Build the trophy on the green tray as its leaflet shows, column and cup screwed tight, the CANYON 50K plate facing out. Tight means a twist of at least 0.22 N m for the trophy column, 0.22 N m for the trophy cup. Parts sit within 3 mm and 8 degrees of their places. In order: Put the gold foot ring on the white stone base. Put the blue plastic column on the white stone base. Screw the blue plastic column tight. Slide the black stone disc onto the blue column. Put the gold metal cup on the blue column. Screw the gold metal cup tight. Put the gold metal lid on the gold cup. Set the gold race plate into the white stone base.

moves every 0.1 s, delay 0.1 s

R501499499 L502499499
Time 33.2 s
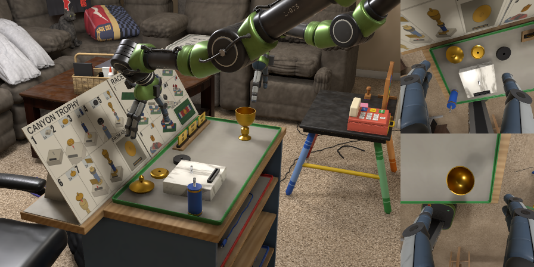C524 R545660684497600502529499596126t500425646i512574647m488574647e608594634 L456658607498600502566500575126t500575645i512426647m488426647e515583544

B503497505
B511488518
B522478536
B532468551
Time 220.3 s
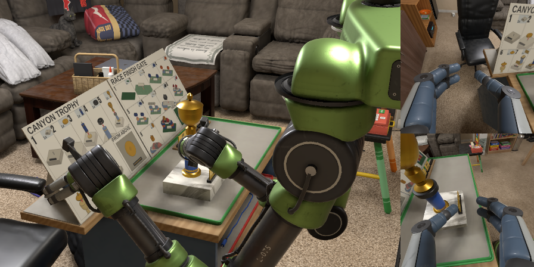C524 R503663572538553576590498457034t500474645i512525647m488525646e568683525 L416649500431557544553500585026t500522645i512479646m488479646e504676437

R509489500
R505495500
hold
hold
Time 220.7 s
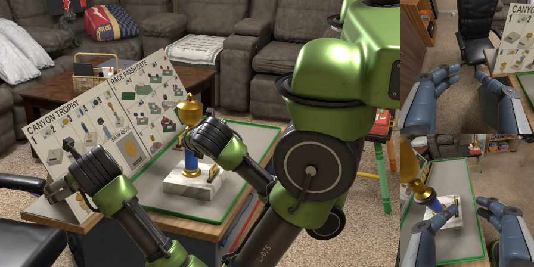C524 R506659572538553576590497457034t500474645i512525647m488525646e568683525 L416649500431558544553500585026t500522645i512479646m488479646e504676437

hold
hold
hold
hold
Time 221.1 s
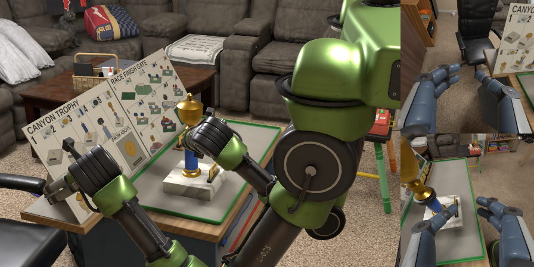C524 R506659572538553576590497456034t500474645i512525647m488525646e568683525 L416649500431558544553500585026t500522645i512479646m488479646e504676437

hold
hold
hold
hold
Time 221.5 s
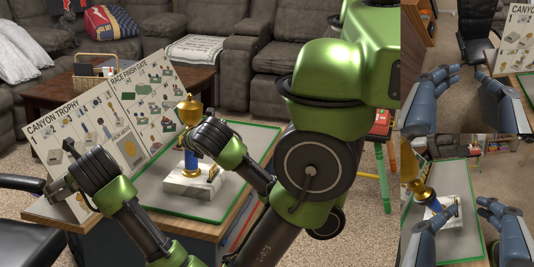C524 R506659572538553576590497456034t500474645i512525647m488525646e568683525 L416649500431558544553500585026t500522645i512479646m488479646e504676437

done
